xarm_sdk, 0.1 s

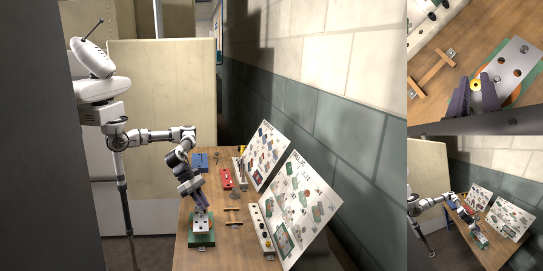R 744 -200 96, 60 -21 -77, -34 -94 -1, 17. Camera 1011 -1083 699, -27 91 -32, 96 28 -3
arm.set_servo_cartesian([744.4, -200.4, 95.9, -179.3, -39.8, -20.2])
arm.set_gripper_position(131)

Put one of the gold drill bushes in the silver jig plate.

arm.set_servo_cartesian([744.4, -200.4, 92.9, -179.1, -39.8, -20.3])
arm.set_gripper_position(0)
